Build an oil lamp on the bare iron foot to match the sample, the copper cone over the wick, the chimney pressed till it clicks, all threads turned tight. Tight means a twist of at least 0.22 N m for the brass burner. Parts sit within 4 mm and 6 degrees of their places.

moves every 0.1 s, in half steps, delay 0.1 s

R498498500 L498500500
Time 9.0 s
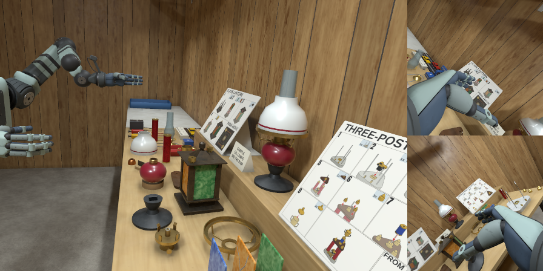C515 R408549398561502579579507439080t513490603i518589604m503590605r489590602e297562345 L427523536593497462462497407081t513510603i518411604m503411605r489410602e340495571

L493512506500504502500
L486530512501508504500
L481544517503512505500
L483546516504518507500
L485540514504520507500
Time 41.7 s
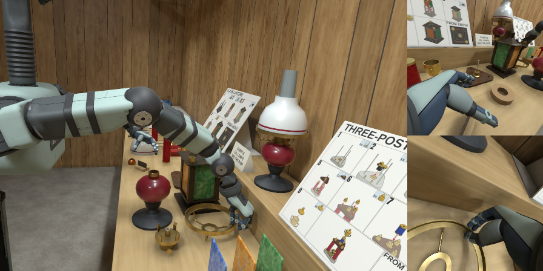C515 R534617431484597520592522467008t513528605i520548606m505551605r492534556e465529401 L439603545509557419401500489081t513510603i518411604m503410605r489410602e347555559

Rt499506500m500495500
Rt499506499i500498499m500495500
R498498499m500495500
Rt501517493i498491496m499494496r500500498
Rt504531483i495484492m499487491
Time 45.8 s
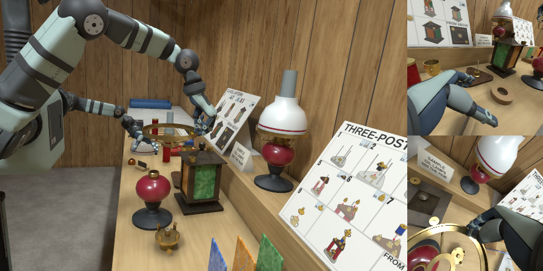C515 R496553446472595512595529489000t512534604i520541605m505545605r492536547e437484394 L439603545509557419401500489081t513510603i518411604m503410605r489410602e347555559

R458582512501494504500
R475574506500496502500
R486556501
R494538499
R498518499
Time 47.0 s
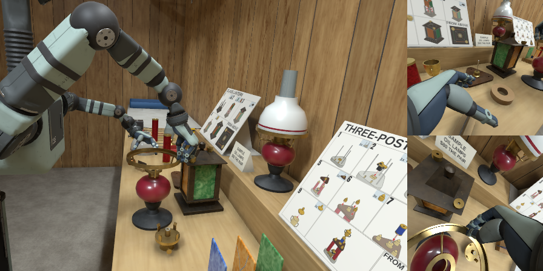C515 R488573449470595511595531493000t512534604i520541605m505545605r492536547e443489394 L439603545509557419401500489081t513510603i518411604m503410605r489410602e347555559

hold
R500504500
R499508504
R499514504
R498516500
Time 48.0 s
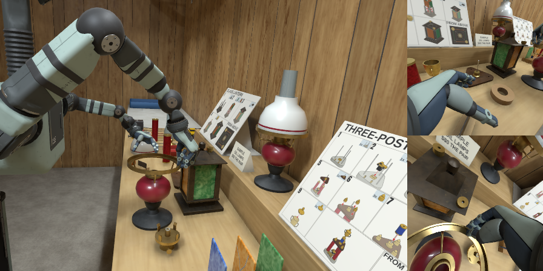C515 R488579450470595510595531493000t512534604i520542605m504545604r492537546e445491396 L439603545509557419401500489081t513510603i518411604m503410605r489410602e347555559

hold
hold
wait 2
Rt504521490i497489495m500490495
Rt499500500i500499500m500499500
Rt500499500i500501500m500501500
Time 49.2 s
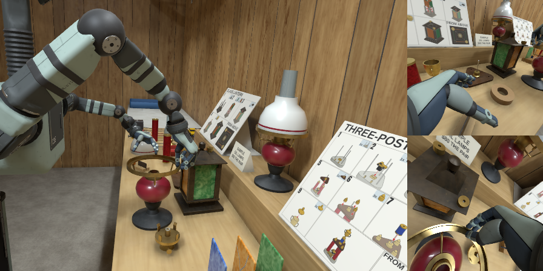C515 R488579450470595510595531493003t512531604i520545605m504548605r492537546e445491396 L439603545509557419401500489081t513510603i518411604m503410605r489410602e347555559

R498464499t501489500i500512500m500513500r500497505
R497456497t501492500m501508500r500498506
R499458496t500496500i500505500m501502500r500499505
R500466498r500500504
R500480498
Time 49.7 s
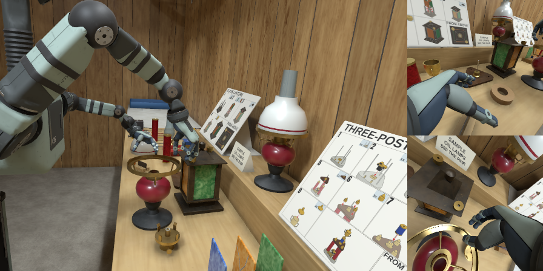C515 R488570450470595511595531493024t512521604i520557605m505558605r492534554e441488395 L439603545509557419401500489081t513510603i518411604m503410605r489410602e347555559

hold
hold
hold
R494492485500492498500t500496500i500504500m500504500
R493482471500482498500t500493500i500508500m500507500
R492482459499474496500t500490500i500511500m500510500
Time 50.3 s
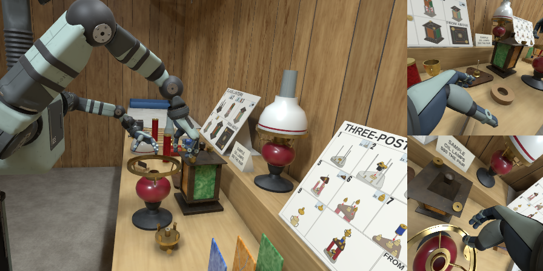C515 R488568449470595509595530496028t512519604i520559605m505560605r492534555e440486391 L439603545509557419401500489081t513510603i518411604m503410605r489410602e347555559

R491490455501468494500t500489500i500511500m500511500
R491496453500458492500t500488500i500511500m500511500
R490500449500452492500t500488500i500511500m500511500e496502433
R489506447500448492500t500488500i500511500m500511500
R489512445502448491500t500488500i500511500m500512500
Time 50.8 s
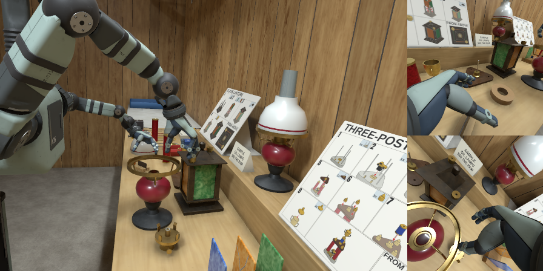C515 R486566437475597499592524530062t512502604i520577606m506576605r492534555e438485375 L439603545509557419401500489081t513510603i518411604m503410605r489410602e347555559

R489516447502446491500t501489499i500510499m500511500
R488522449502446491500i500506499
R489528453504446493500
R490534457506448492500
R491540461506448492500
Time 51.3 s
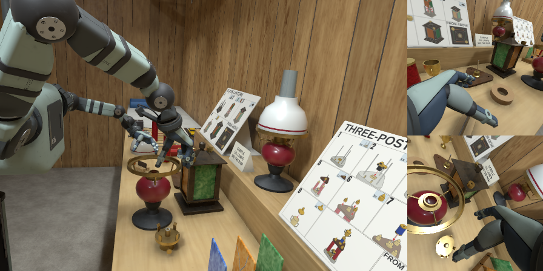C515 R484572424485598492569517570080t513490603i520588605m506589605r492534555e437491357 L439603545509557419401500489081t513510603i518411604m503410605r489410602e347555559

R492544465506446492500
R493548471507446494500
R494550477507446494500
R496552483507448494500
R497552486509448496500
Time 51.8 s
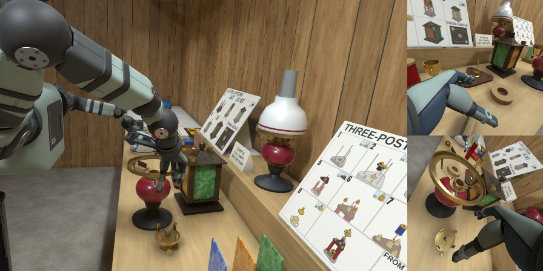C515 R483585416495600492529509595080t513490603i520588605m506589605r492534555e441501348 L439603545509557419401500489081t513510603i518411604m503410605r489410602e347555559

R495552489509448496500e531540499
R496552491507452496500e532538507
R497550495508458498500
R499546496506466499500
R499544496504476499500
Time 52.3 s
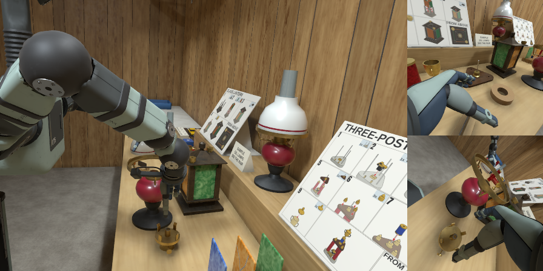C515 R482599415499600498487501599080t513490603i520588605m506589605r492534555e449509350 L439603545509557419401500489081t513510603i518411604m503410605r489410602e347555559

R497538497502486500500
R498522499
R498508499
hold
hold
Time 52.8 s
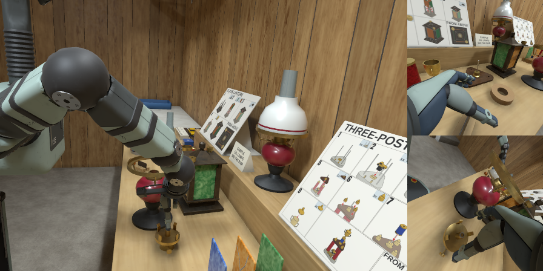C515 R482605415500600499478500598080t513490603i520588605m506589605r492534555e452512352 L439603545509557419401500489081t513510603i518411604m503410605r489410602e347555559

hold
hold
R500498498
hold
R500498498
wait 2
R504520499
R508542500
R506556501
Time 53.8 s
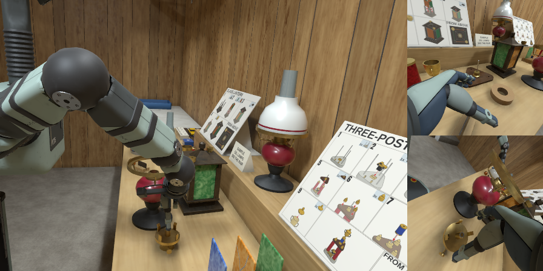C515 R483608415500600499479501598080t513490603i520588605m506589605r492534555e454515354 L439603545509557419401500489081t513510603i518411604m503410605r489410602e347555559

R502556500502502500500
R500544498
R497530497
R497516497
hold
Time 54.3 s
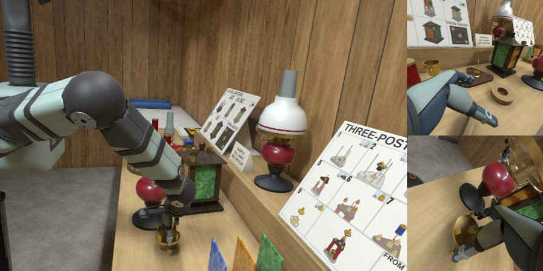C515 R484620415500600500479500598080t513490603i520588605m506589605r492534555e458521355 L439603545509557419401500489081t513510603i518411604m503410605r489410602e347555559

hold
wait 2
Rt500503501i500497501m500496500
Rt500504501i500495501m500495500
Rm500495500
Rt499504501i500496500m500495500
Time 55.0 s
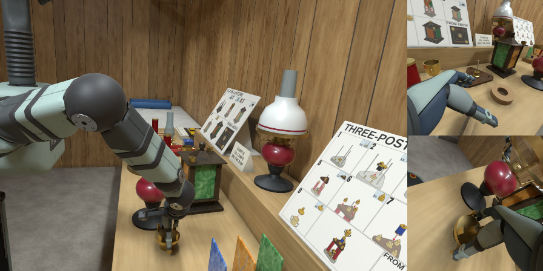C515 R484620415500600500479500598078t513493604i520584606m506585605r492534555e458521355 L439603545509557419401500489081t513510603i518411604m503410605r489410602e347555559

Rt499506500i500496499m500495500
Ri500496500m500495500
Ri500496500m500495500
Rt500504500i500494500m500495500
Rt501500500i500495500m500495500
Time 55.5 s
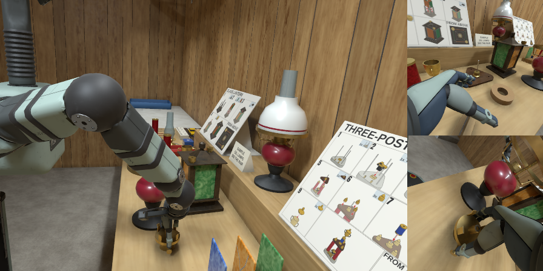C515 R484620415500600500479500598066t512499604i520577605m505577605r492534555e458521355 L439603545509557419401500489081t513510603i518411604m503410605r489410602e347555559

Rt500509501i500498500
Rt501527499i499490501m500489499r500500498
Rt502544493i498482500m499482497
R498494499t503547490i498478499m499479496r500500498
R500484500t503546489i498476498m500477495r500500498
R500472498r500500498
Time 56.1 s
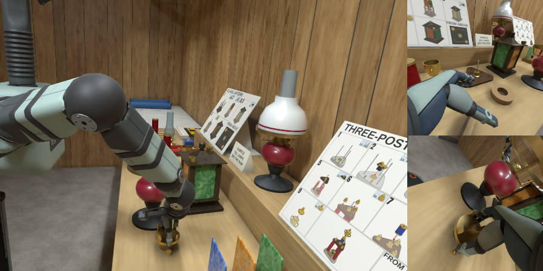C515 R484619415500600500479500598062t512502605i520577606m504576605r492534553e457520355 L439603545509557419401500489081t513510603i518411604m503410605r489410602e347555559

R498460499r500500498
R498454499r500500498
R500452498
R499458496r500500498
R499464496
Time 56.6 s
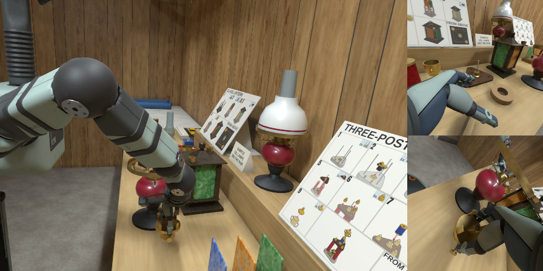C515 R484609415500600500479500598061t512502605i520577606m505576605r492534550e453513353 L439603545509557419401500489081t513510603i518411604m503410605r489410602e347555559

R498476499r500501498
hold
hold
R500498498
Rr500501499
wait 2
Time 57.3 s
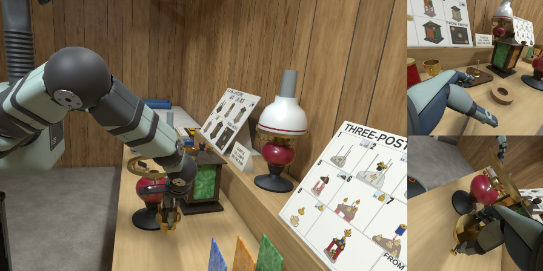C515 R484605415500600500479500598061t512502605i520577606m505576605r492536547e452512353 L439603545509557419401500489081t513510603i518411604m503410605r489410602e347555559

R498476499e495494495
R498452499e484482492
R498428500e475468492
R496412501e469462493
R495398505e466458494
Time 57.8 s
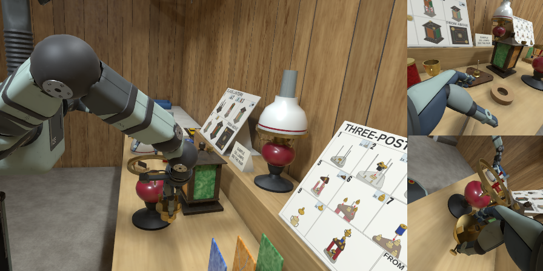C515 R484591415500600500479500598061t512502605i520577606m505576605r492536547e447506350 L439603545509557419401500489081t513510603i518411604m503410605r489410602e347555559

R492392510498500500500e464460496
R491390514e466460502
R489392521
R484394528
R482398535
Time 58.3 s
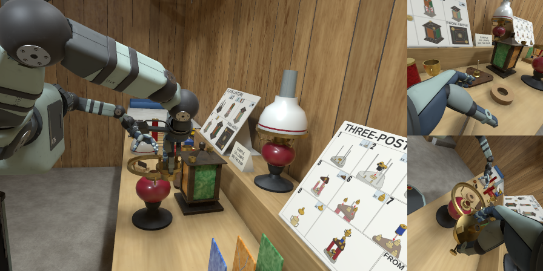C515 R481563421500600500479500598061t512502605i520577606m505576605r492536547e437495351 L439603545509557419401500489081t513510603i518411604m503410605r489410602e347555559

R474408547
R469422559
R466450566
R465480568
R465518566
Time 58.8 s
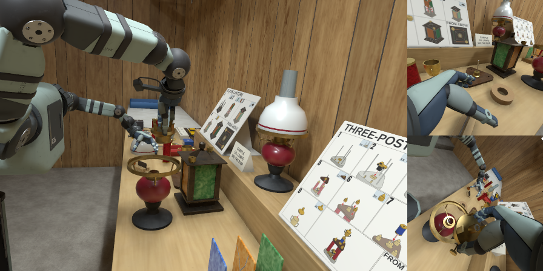C515 R474547436500600499479501598061t512502605i520577606m505576605r492536547e435489358 L439603545509557419401500489081t513510603i518411604m503410605r489410602e347555559

R466548562
R473576550e538518530
R478588536
R486588520
R492578508
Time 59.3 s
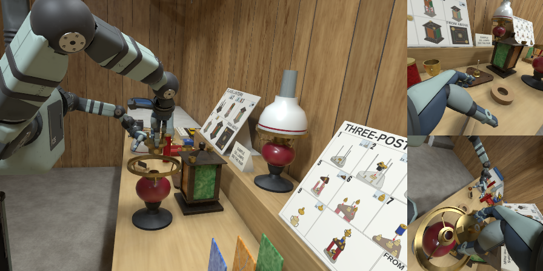C515 R468566449500600499479501598061t512502605i520577606m505576605r492536547e444493366 L439603545509557419401500489081t513510603i518411604m503410605r489410602e347555559

R496560499
R497540497
R497520497
hold
hold
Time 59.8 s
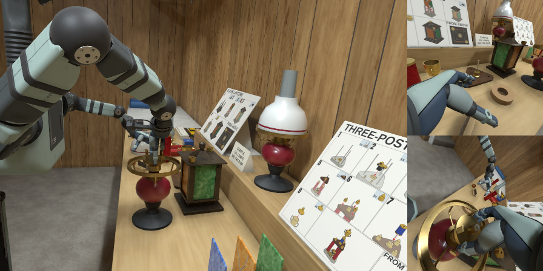C515 R467576449500600500479500598061t512502605i520577606m505576605r492536547e447496368 L439603545509557419401500489081t513510603i518411604m503410605r489410602e347555559

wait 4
R499500496
R501504494
R501508494
R499510494
R499510496
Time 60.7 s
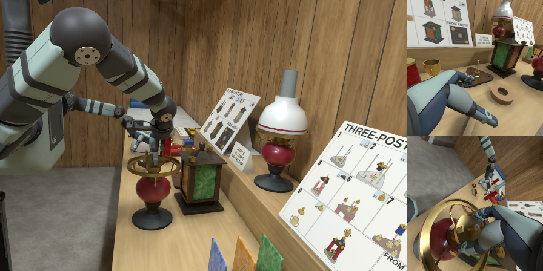C515 R468577449500600500479500598061t512502605i520577606m505576605r492536547e448497367 L439603545509557419401500489081t513510603i518411604m503410605r489410602e347555559

R500510498
R498510499
R497510497
R497508497
R498498499
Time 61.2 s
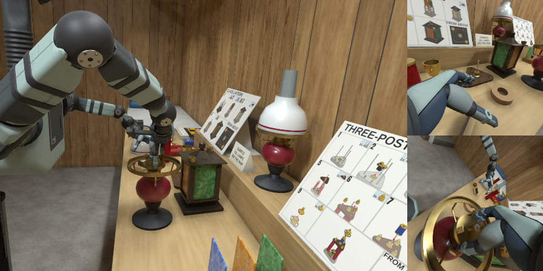C515 R468579449500600500479500598061t512502605i520577606m505576605r492536547e449497368 L439603545509557419401500489081t513510603i518411604m503410605r489410602e347555559

R498498499
hold
hold
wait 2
R499498496500502500500
R499500496500530500500
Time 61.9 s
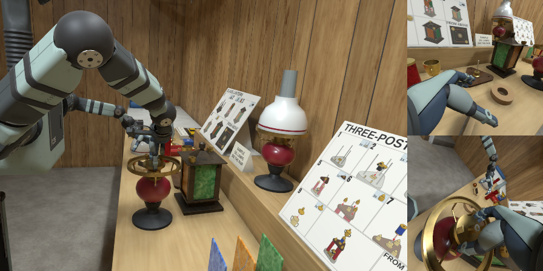C515 R468579449500600500479500598061t512502605i520577606m505576605r492536547e449497368 L439603545509557419401500489081t513510603i518411604m503410605r489410602e347555559

R499502496500570500500
R497502497498594500500
R497502497498600500500
R497504497498602500500
R499504496498602499500
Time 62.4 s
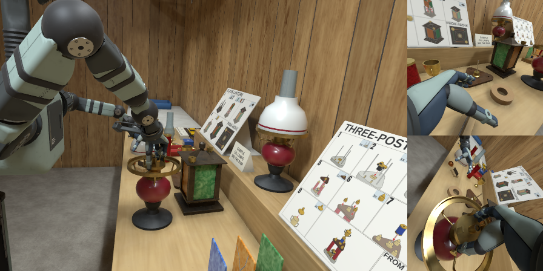C515 R468579448499600500546500589061t512502605i521577606m505577605r492536547e442489372 L439603545509557419401500489081t513510603i518411604m503410605r489410602e347555559

R499502494498602499500
R499502494498602500500
R501504494498602500500
R501504494498600500500
R501502494498574500500
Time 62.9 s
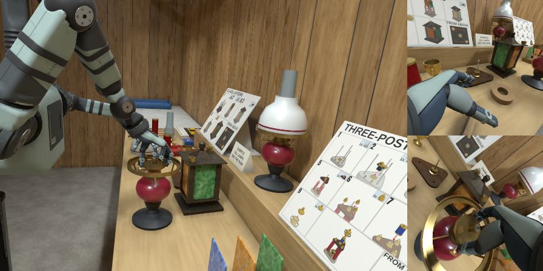C515 R467579449500600500598500518061t512502605i521577606m506576605r492536547e428480403 L439603545509557419401500489081t513510603i518411604m503410605r489410602e347555559

R499502496498536500500
hold
hold
hold
hold
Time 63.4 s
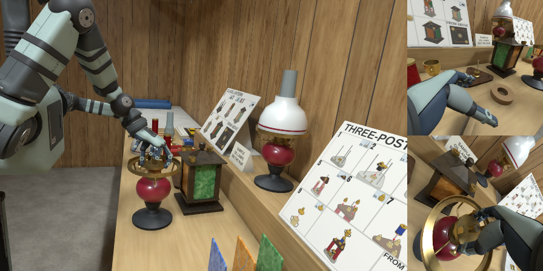C515 R467579448500600500600500494061t512502605i521576606m506576605r492536547e426481408 L439603545509557419401500489081t513510603i518411604m503410605r489410602e347555559

R500500498500500500500t503531496i498484499m500485498
R499502496t501507500i499496500m500496500
Rt500499500i500501500m500501500
hold
Ri500501500m500501500
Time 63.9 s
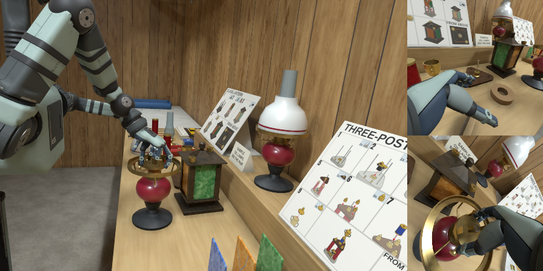C515 R467579448501600500600499494066t512499604i521578605m506577605r492536547e426481408 L439603545509557419401500489081t513510603i518411604m503410605r489410602e347555559

R499498496t500501500i500501500m500501500
R500490498t500498500i500504500m500504500
R500482498500498500500t500494500i500505501m500507500r500499503
R500474498500488500500t500491499i499508499m500509500r500498505
R498470499500474502500t500494499m500506500r500498506
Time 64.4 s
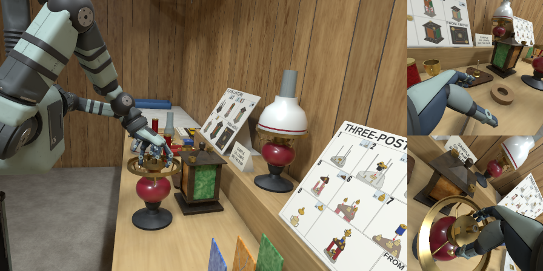C515 R468577448500600500600500495076t512494604i521584606m506583605r492535549e425479405 L439603545509557419401500489081t513510603i518411604m503410605r489410602e347555559

R498474499500448502500t501499500i499502499r500499505
R497480497502424500500
R497490497502408500500r500500502
R497496497502402500500
R498498499500398500500
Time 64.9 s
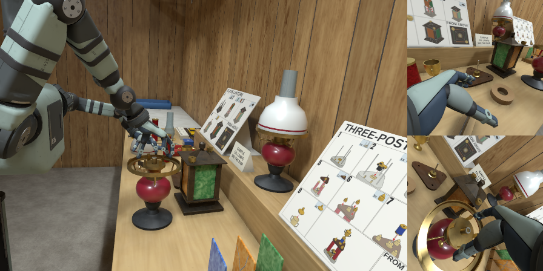C515 R467572448500600500585500552080t513491604i519584606m506587605r492534555e432481380 L439603545509557419401500489081t513510603i518411604m503410605r489410602e347555559

R498498500500396500500
R498498500500396500500
R500498498502396500500
R500498498502396500500
R500500498502396500500
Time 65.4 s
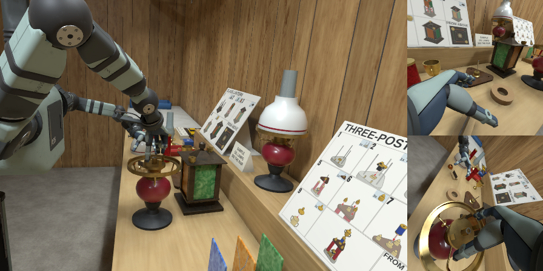C515 R467572448500600500509500600080t513492604i519584606m506587605r492534555e443492366 L439603545509557419401500489081t513510603i518411604m503410605r489410602e347555559

R500500498500396500500
R498500499500396500500
R497500497500396500500
R497500497500396500500
R497504497500402500500
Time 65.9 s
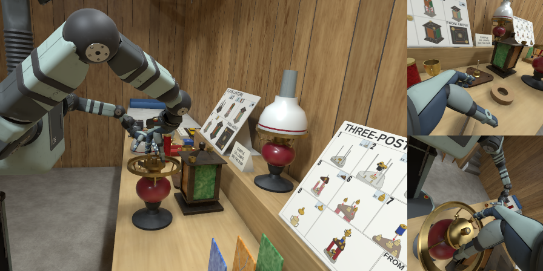C515 R468572448500600500425500566080t513492604i519584606m506587605r492534555e450495382 L439603545509557419401500489081t513510603i518411604m503410605r489410602e347555559

R497508497500412500500
R497518497500430502500
R497526497500448502500
R499530494500472500500
R499526496
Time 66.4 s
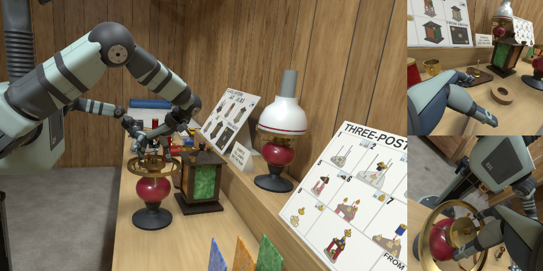C515 R467577449499600500400499507080t513492604i519584606m506587605r492534555e450498400 L439603545509557419401500489081t513510603i518411604m503410605r489410602e347555559

R497516497
hold
hold
hold
Rt500505500i500501499m500496500
R500500498t500507500i500499499m500495500
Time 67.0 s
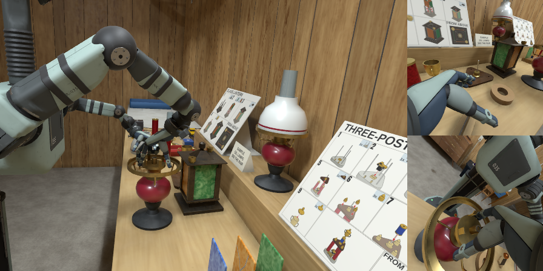C515 R467579448500600500400500506080t513492604i519583606m506587605r492534555e450498401 L439603545509557419401500489081t513510603i518411604m503410605r489410602e347555559

Rt500506500i501500499m500495500
Rt500506500i501502499m500495500
Rt499506500i501506498m500495500
Rt499506500i500506498m500495500
Rt500501500m500499500
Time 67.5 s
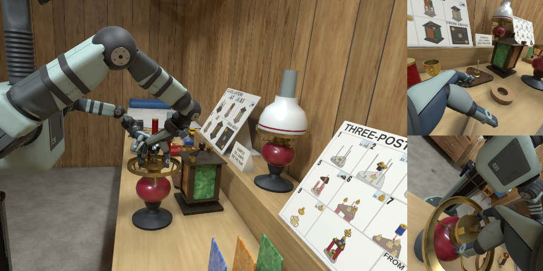C515 R468580448500600500400500506067t513501604i520583606m506579605r492534555e451498401 L439603545509557419401500489081t513510603i518411604m503410605r489410602e347555559

R497500497500506500500t501517500i500497501m500492500r500500499
R497500497500536500500t502534496i499487502m499483498r500500498
R497498497500572500500t503547489i499480502m499476496
R495498497500598500500t503545489r500500498e510502397
R495498497500608500500t503545487i499481500m500474495r500500498
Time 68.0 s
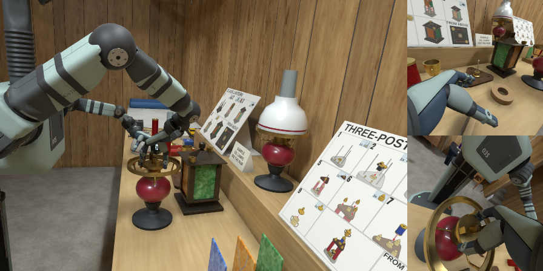C515 R468580448500600500413500549062t513504605i520579607m505579605r492534553e452498387 L439603545509557419401500489081t513510603i518411604m503410605r489410602e347555559

R496498499500612500500r500500498
R494498501500614500500r500500498
R495498503500614500500r500500498
R496498501500616500500e475484457
R498498500502616500500t505545487i498483501r500500498
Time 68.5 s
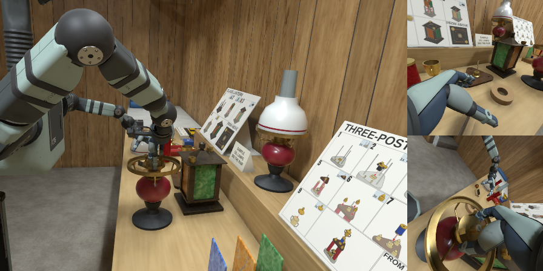C515 R467580448500600499497501600062t512504604i520578607m506579605r492534550e447495368 L439603545509557419401500489081t513510603i518411604m503410605r489410602e347555559

R500498500502614500500
R500500500500610498500e471458558
R500500500498606499500t504545488i498482501r500501499e484470578
R500500500500602498500e483474601
R502500500500600500500
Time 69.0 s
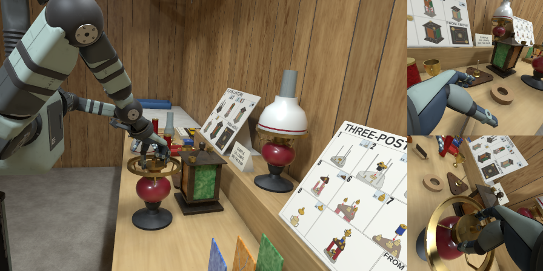C515 R467580449500600500581501558062t513504604i520579607m506579605r492535548e441487382 L439603545509557419401500489081t513510603i518411604m503410605r489410602e347555559

R504500499500598500500r500501499
R504500499498594499500
R501500498498572499500
R501500498500536498500
hold
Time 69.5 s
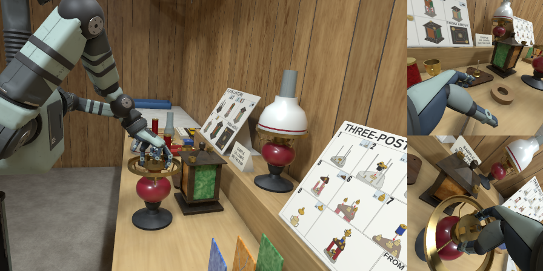C515 R467580449500600500600500495062t513504604i520579607m506579605r492536547e432483406 L439603545509557418401500489081t513510603i518411604m503410605r489410602e347555559

hold
hold
R500500498
Rt503535494i499487501m499480497
Rt501512500i499496501m500493500
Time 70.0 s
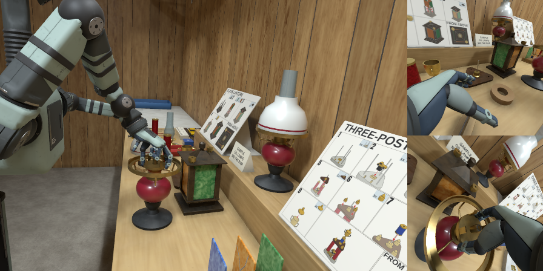C515 R467580449500600500600500494062t513504605i520579607m505579605r492536547e432483406 L439603545509557419401500489081t513510603i518411604m503410605r489410602e347555559

R501498498t500499500i500501500m501500500
Rm500501500
Rt500501500i500501500m500501500
Rt500501500i500501500m500502500
R497498497t500499500i500502500m500503500
R497490497t500497499i500504499m500506500r500499502
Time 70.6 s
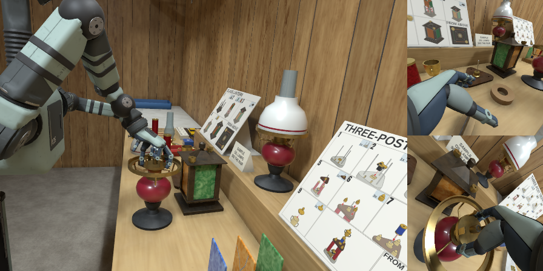C515 R467580449500600500600500495069t513500604i520581607m505581605r492536547e431483406 L439603545509557419401500489081t513510603i518411604m503410605r489410602e347555559

R499482496t500493499i500505498m500509500r500499504
R500474498500490500500t499488498i500506498m500507500r500498505
R498472499500476500500t499493500r500499505
R495474497500448502500i500505498r500500504e516494428
R495480497500424502500t500502501r500500503e531504398
